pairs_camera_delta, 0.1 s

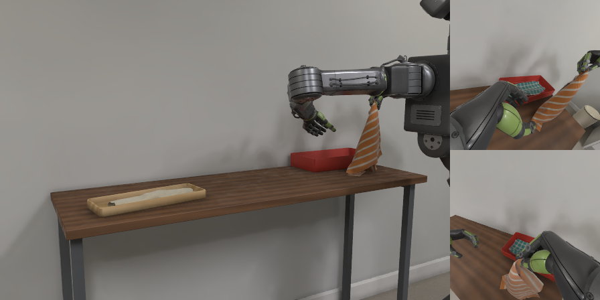R 627 -193 1770, -51 82 -27, -61 -11 79, 0, tips 14 44 125, 27 49 125, 4 49 126, -13 47 122, -27 49 109. L 404 -85 1639, 79 53 30, 26 15 -95, 45, tips 15 -17 124, 21 -77 126, 4 -77 125, -13 -77 122, -28 -79 110. Base. Camera 376, 0 -99 -16

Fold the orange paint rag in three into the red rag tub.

R: position x=+0 y=-1 z=+0 rotation rx=+0.0 ry=+0.6 rz=-0.5 thumb thumb_x=+3 thumb_y=+27 thumb_z=-11 index index_x=-8 index_y=-14 index_z=-6 middle middle_x=+1 middle_y=-7 middle_z=-4 ring ring_x=+0 ring_y=+0 ring_z=+0 little little_x=+0 little_y=+0 little_z=+0 | L: position x=+0 y=+0 z=+0 grip=+1 thumb thumb_x=+0 thumb_y=+0 thumb_z=+0 index index_x=+0 index_y=+0 index_z=+0 middle middle_x=+0 middle_y=+0 middle_z=+0 ring ring_x=-1 ring_y=+0 ring_z=+0 little little_x=+0 little_y=+0 little_z=+0 | base forward=+0 left=+0 turn_left=+0.0
